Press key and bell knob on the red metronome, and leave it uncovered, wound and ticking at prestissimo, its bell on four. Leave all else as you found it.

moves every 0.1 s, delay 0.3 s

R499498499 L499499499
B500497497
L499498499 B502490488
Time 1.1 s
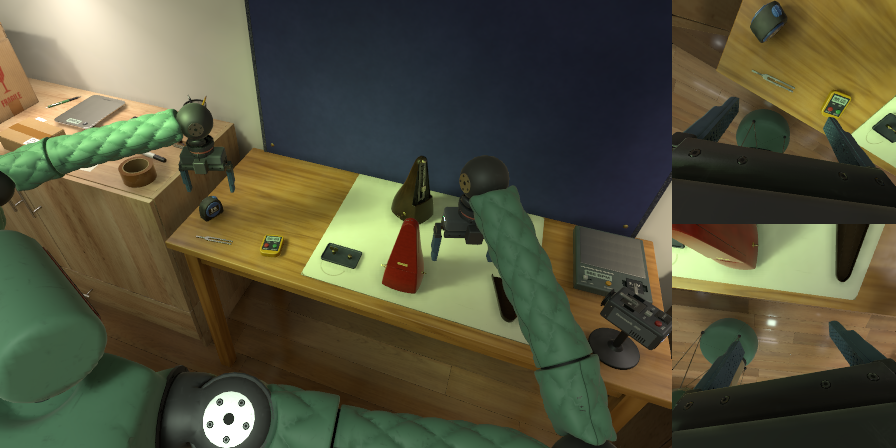C544 R569685417500600501600500498110e594685306 L412703497500600500600500498110e294664454

B503480476
B505470465
B506462457
B506456449
B506453445
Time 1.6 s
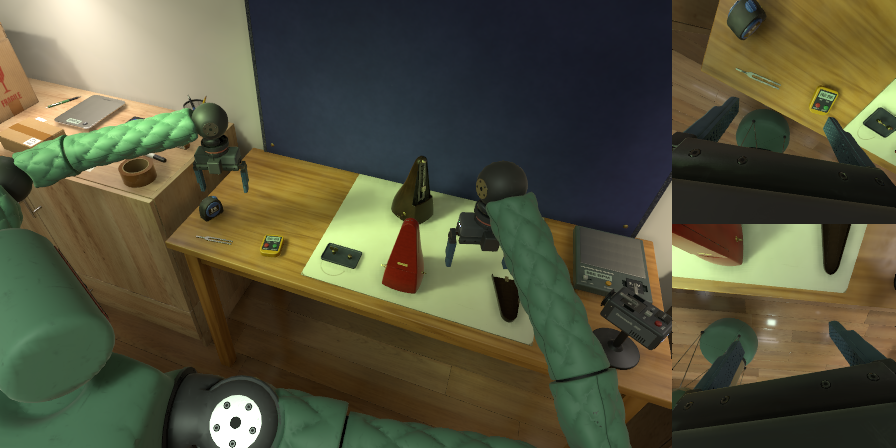C544 R578685409500600500600500493110e598685299 L426703497500600500600500493110e304664458

B506452444
B506453446
B505457450
B505464458
B504473468
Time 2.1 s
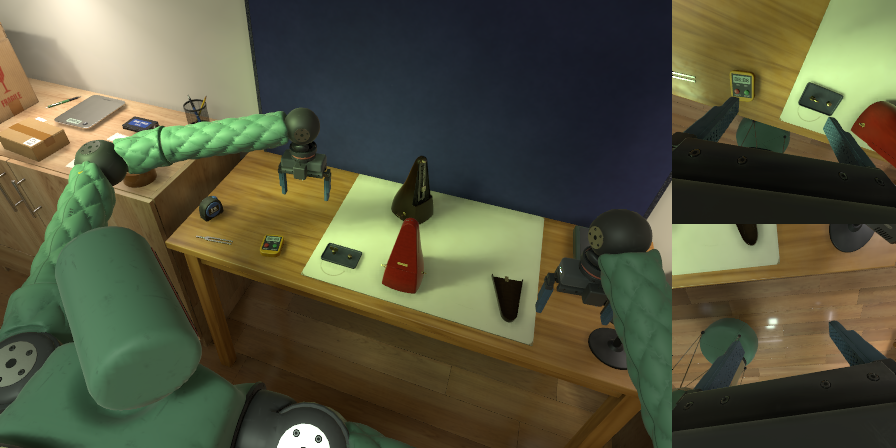C544 R618685375500600501597500475110e615686265 L485702490500600500597500475110e354664474

B503483480
hold
hold
hold
hold
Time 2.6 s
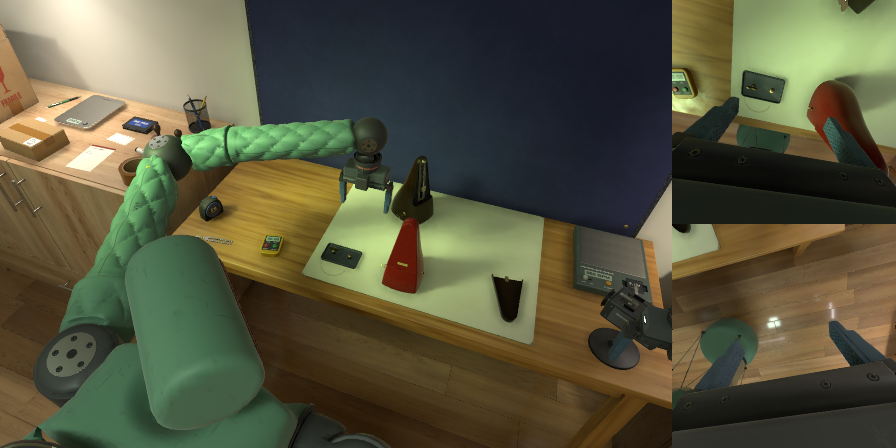C544 R639685351500600501593501464110e625685239 L520702480499600500593501464110e392664480

hold
hold
hold
hold
R498498500
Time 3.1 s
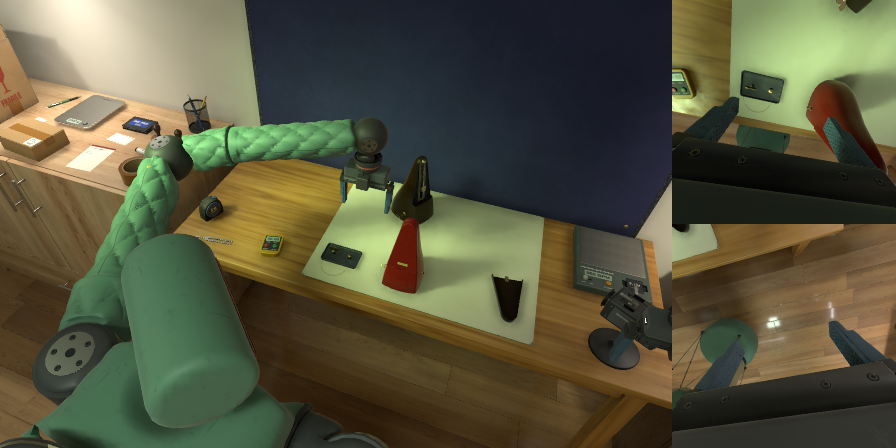C544 R639685351500600501593500464110e625685238 L520703480500600500593500464110e394664480

hold
hold
hold
hold
R499498500
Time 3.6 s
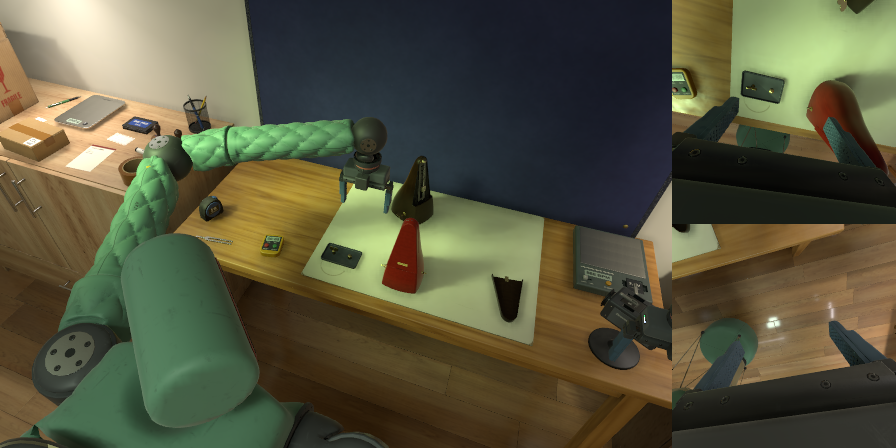C544 R639685351500600501593500464110e625685238 L519703480500600500593500464110e394664480

R499498501501501499500
hold
R499499501
R499499501501500499500e502502504
R499499502e503503507
R499498502501501499500
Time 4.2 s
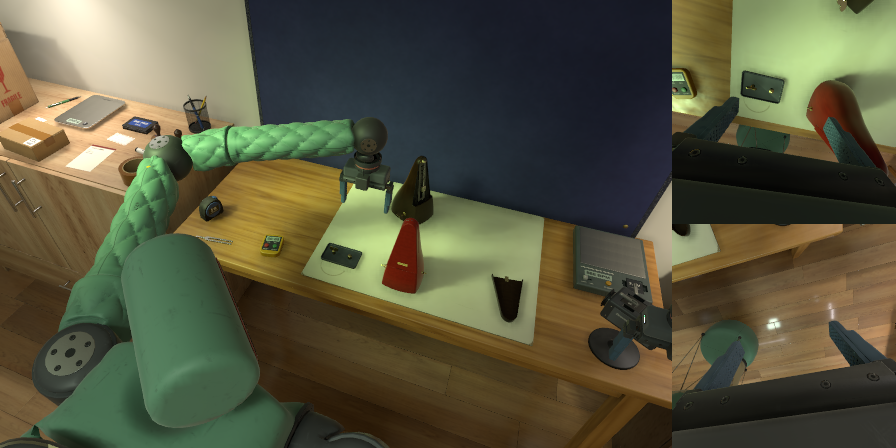C544 R639685352501600501593500463110e625685238 L519703480500600500593500464110e394664480

R499498502
R499499502501501499500 L499499499
R499499502501501499500
R500499503501501498500e503502507
R500498503501501498500e503505505
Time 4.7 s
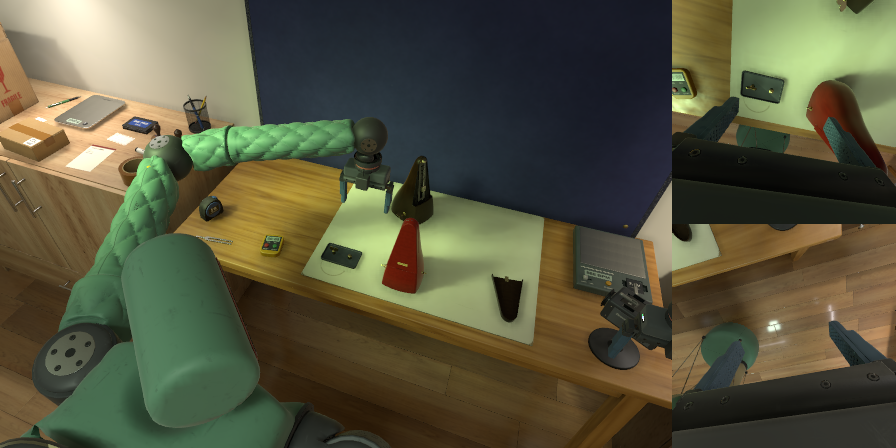C544 R639686353502600503592499462110e625687239 L520703480500600500593500464110e394664480

R499498503502501499500e503504507
R499499503502501499500
R500499504502501498500
R500498504
R499498504501501498500e503503506
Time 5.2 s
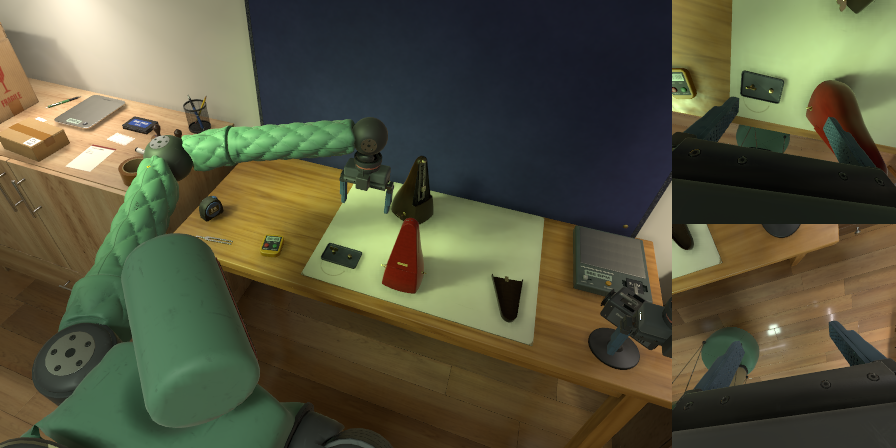C544 R640686354504600505592498460110e626689240 L520703480500600500593500464110e394664480

R499498505502501498500e503504507
R500498506502502498500e503503506
R500499505502502498500e503502507
R499498505502501498500e503502507
R499497506502501498500e503501506
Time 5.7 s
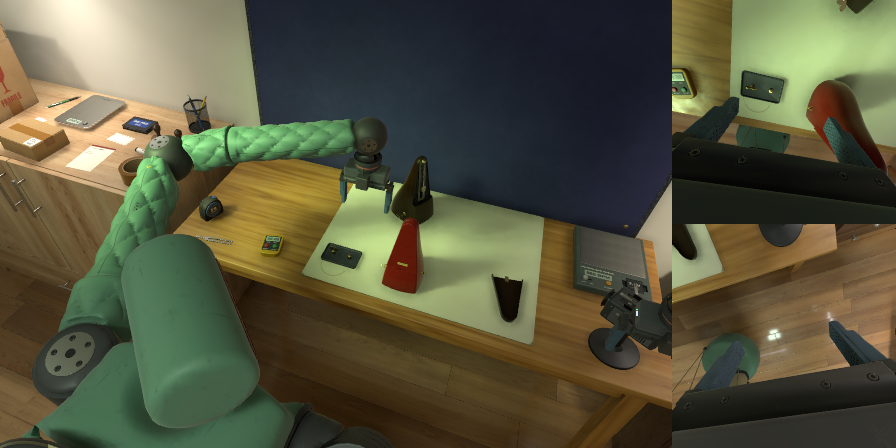C544 R640686357507599508591496459110e626690242 L520702480500600500593500464110e394664480

R500497506503501498500e502500505
R500498506503502498500e502501505
R500497506503502497500e503501508
R499497507502502497500e504501509
R499496508502501497500e504501508
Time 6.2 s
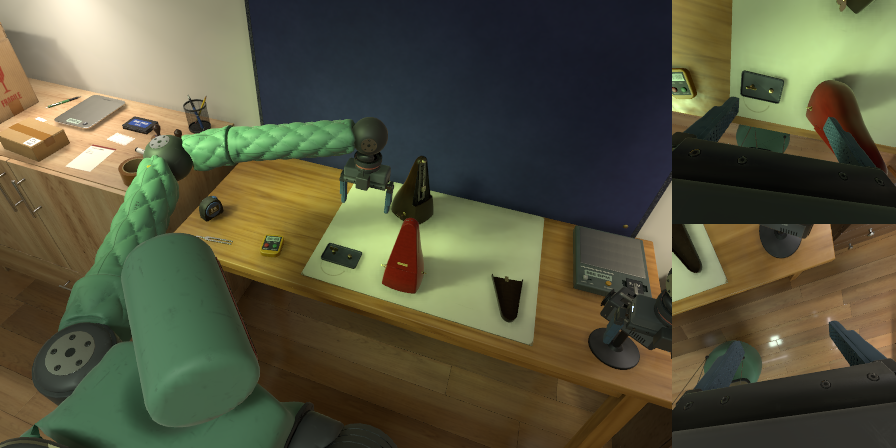C544 R641686360511599511590495456110e627692244 L520703480500600500593500464110e394664480

R499496508503501497500e503500507
R499496508503501497500e503500506
R499496508503502498500e503500506
R499495508503502498500e503499507
R499494508503501497500e503500507
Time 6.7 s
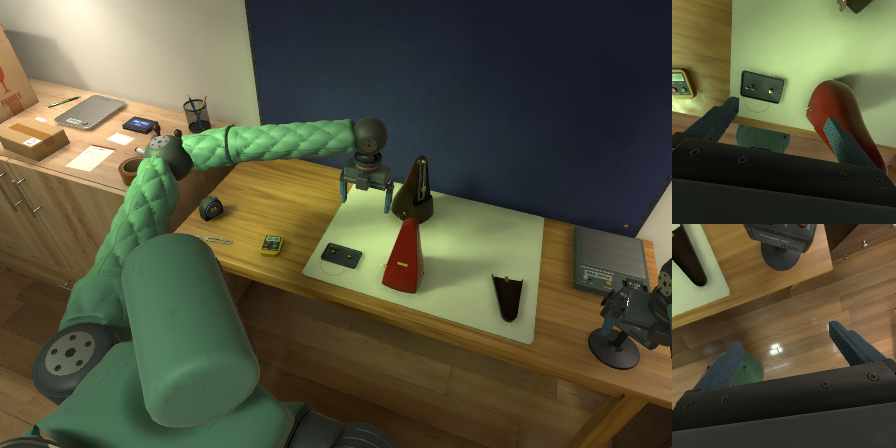C544 R641685364516598515588493453110e628694247 L520703480500600500593500464110e394664480

R499495508503501497500e503500507
R499494509504502497500e503501507
R499494509504502497500e503500508
R499493509503502496500e504499508
R499494509503502496500e504499509
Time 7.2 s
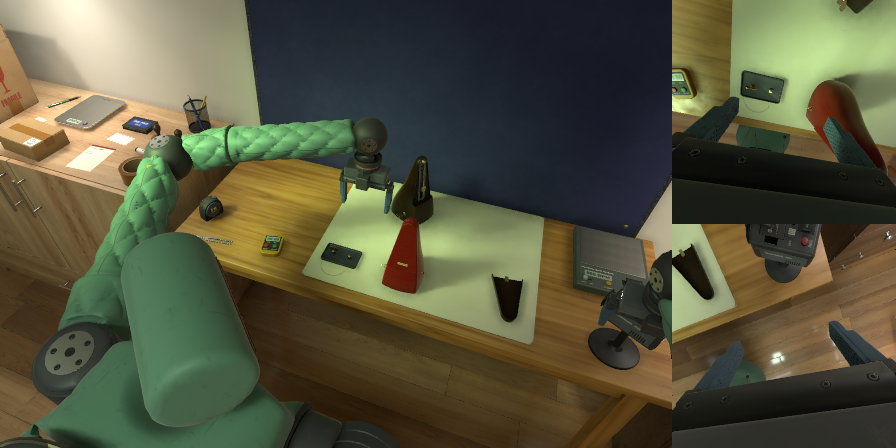C544 R641684369521596519586491451110e629695250 L520703480500600500593500464110e394664480

R498493510504502497500e504500510
R498493509504502497500e503498508
R497494509503502497500e503496507
R496495509503503496500e503497508
R495496510504504496500e503499509
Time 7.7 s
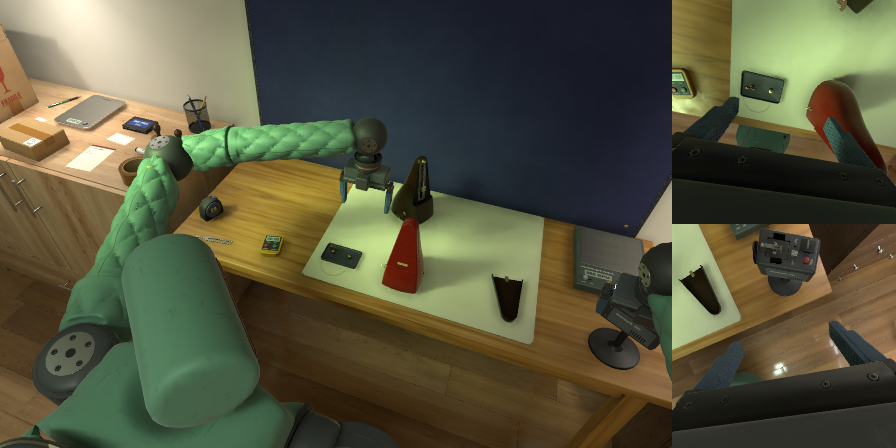C544 R642681374527593524584490447110e631697254 L520703480500600500593500464110e394664480

R494497509504506497500e503498507
R494498509504506497500e503498508
R492500509503507497500e504499509
R491501509504508497500e503498509
R490501509504508497500e503497508
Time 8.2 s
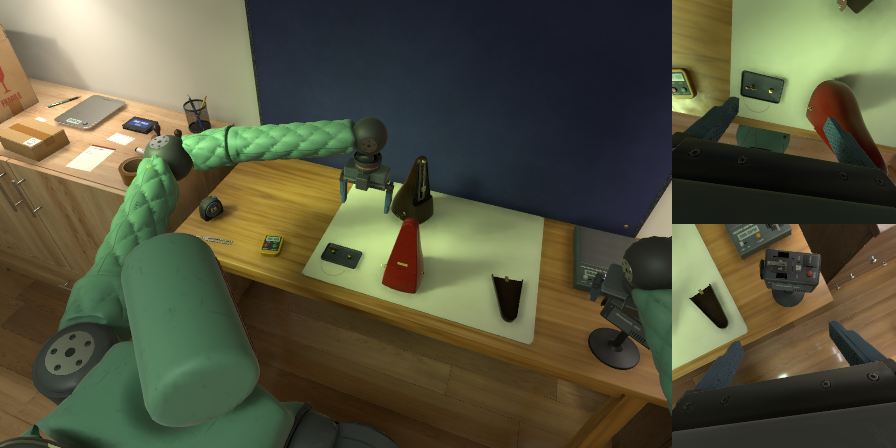C544 R640680379534590528579488440110e632697258 L520703480500600500593500464110e394664480

R489502508504508497500e503498508
R488503508505508497500e503500508
R488502509505508498500e503496509
R487502509505507498500e503497508
R487502508505506498500e502497510
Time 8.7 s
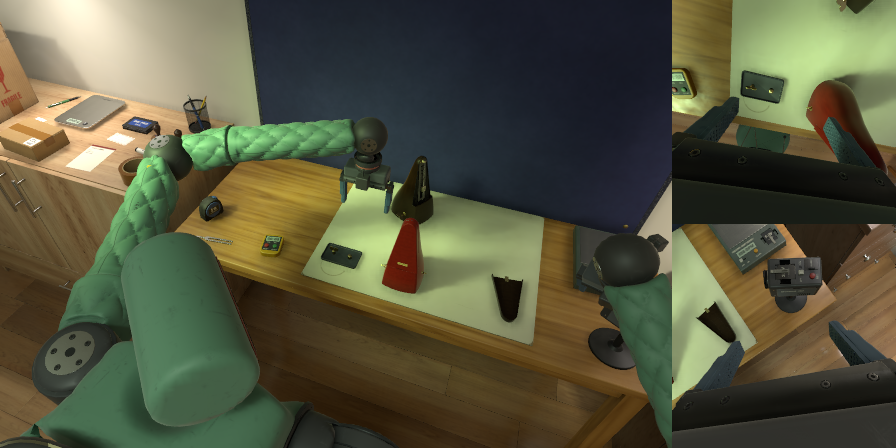C544 R636681384543586528570489429110e633698262 L520703480500600500593500464110e394664480

R486502508505506498500e503498509
R486501509505506498500e504496508
R486502509505505499500e503497509
R485502509504503500500
R484502509504502501500
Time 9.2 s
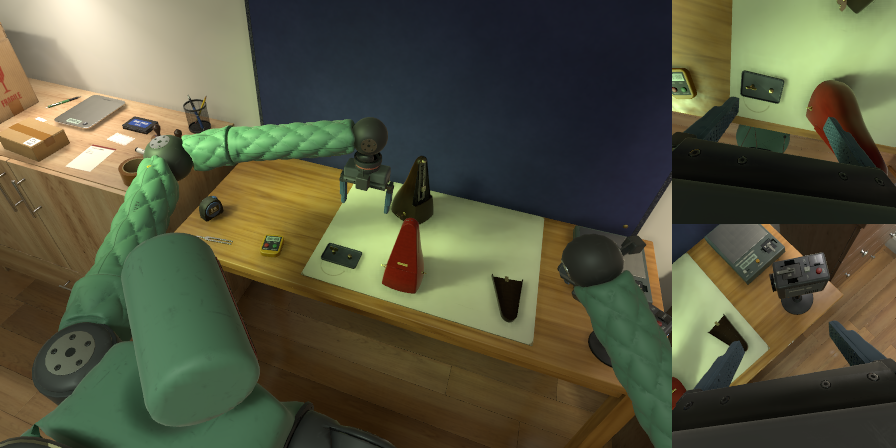C544 R630683389550581530560493420110e635698267 L520703480500600500593500464110e394664480

R483504509503501501500e503504513
R483504510502499502500e503503512
R482504510501497502500e502503515
R480504511500496503500e503505516
R478505511500495504500e502505518
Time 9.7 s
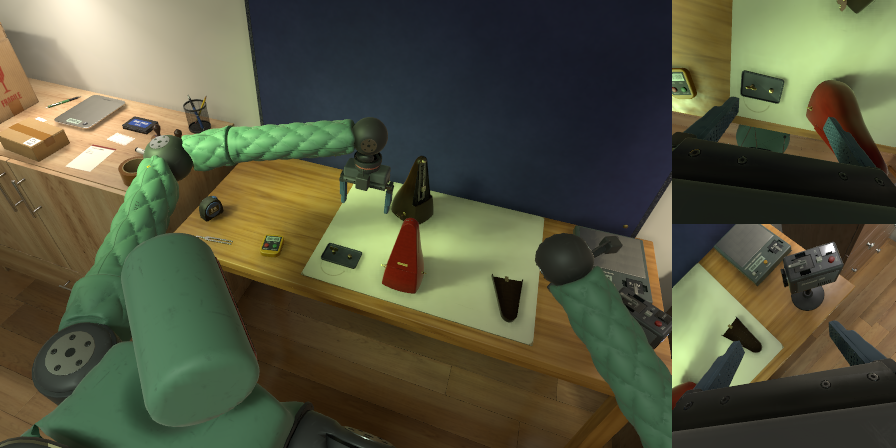C544 R623686394552579532555499416110e636696272 L520703480500600500593500464110e394664480

R479505511499494505500e502505518
R478505511498494505500e503504518
R478504510498493505500e502502518
R477503510498493504500e503501515
R477503510498493504500e503500515
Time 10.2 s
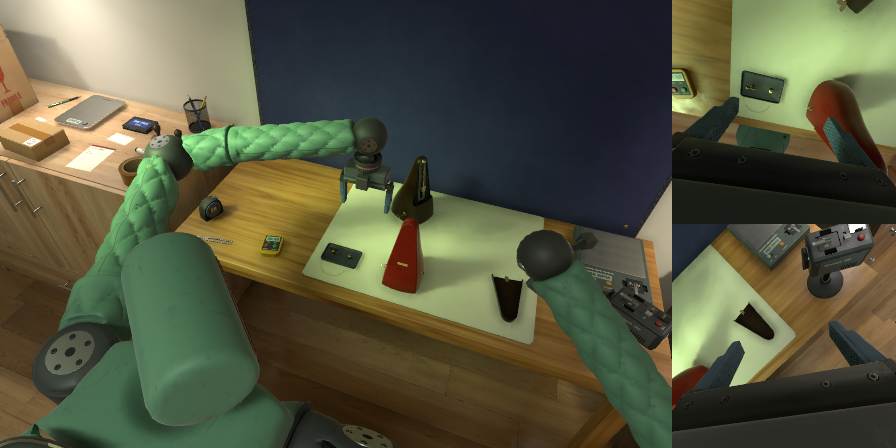C544 R613689400544582536561502420110e637696278 L520703480500600500593500464110e394664480

R478502509498493504500e502499516
R478502508498493504500e501499518
R478501508497494504500e503498516
R478501507497494504500e502497517
R478501506497494503500e502497516
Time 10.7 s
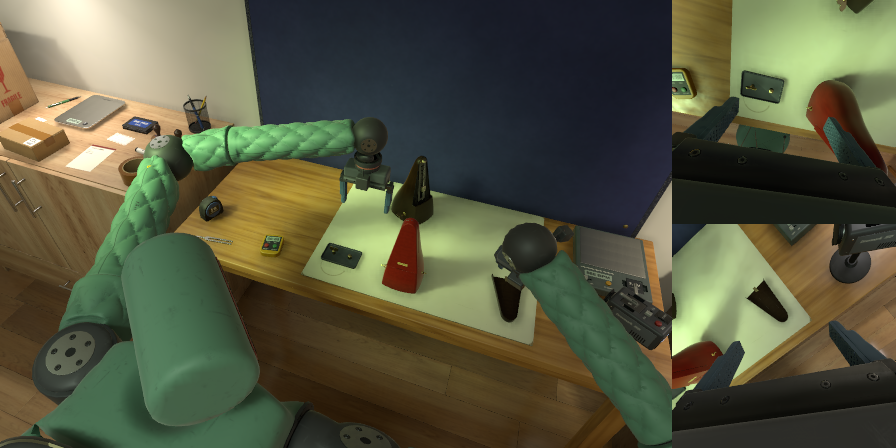C544 R602692406534587537570504428110e639695285 L520703480500600500593500464110e394664480

R478501506498494503500e501495516
R479500506498494503500e502495513
R480499504497494503500e501494515
R480499503497494503500e501492513
R480499503497494503500e500492515
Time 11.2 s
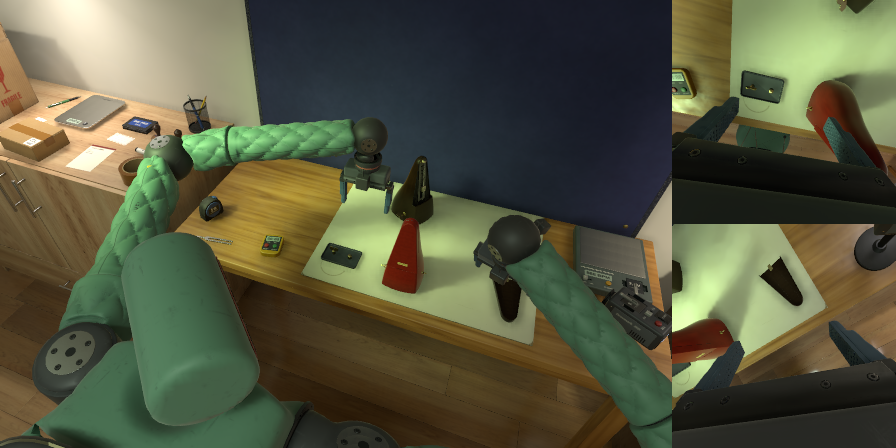C544 R591693410524590536577505436110e640692293 L520703480500600500593500464110e394664480

R480499503497495502500e501493515
R482499502497495502500e500491514
R483499502497495502500e501492511
R483498501497495502500e500490512
R483499500497496502500e500492512
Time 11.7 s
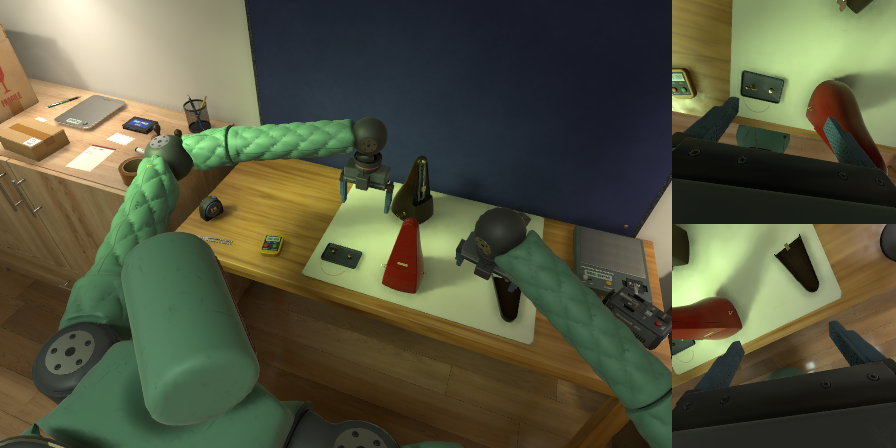C544 R582694412517593533583505444110e640687299 L520703480500600500593500464110e394664480

R484498500497496502500e500490511
R485498500497496501500e501491510
R486498499497497501500e500490510 Le505503500
R486498499497497501500e499489510
R487498498497497501500e499489509
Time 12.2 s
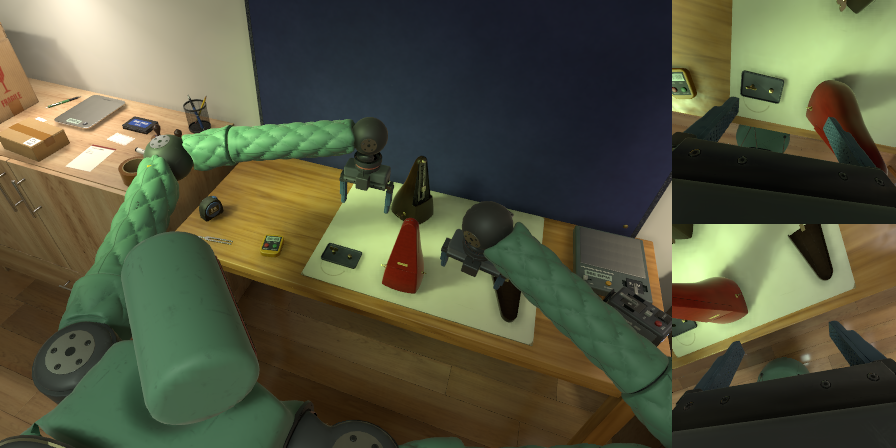C544 R574694413511595529587505450110e640681303 L520703480500600500593500464110e394664480

R488497498497497501500e500490507
R488498498497497501500e500491507
R489498498497497501500e499490508
R490498498497498501500e500491506
R491498497498498500500e499492506
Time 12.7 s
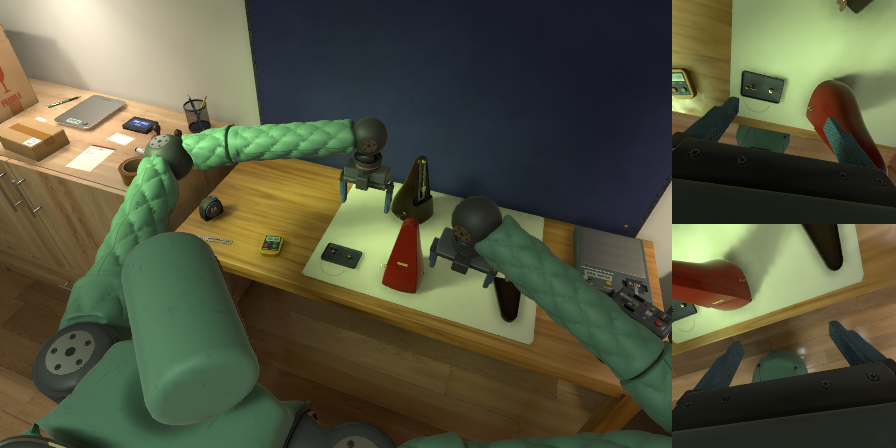C544 R567694412508597524589504455110e640675307 L520703480500600500593500464110e394664480

R491498497498498500500e499492506
R491497497497498501500e499491506
R492497497497498501500e499492506
R493498497e499493504
R493498498498499500500e499491505
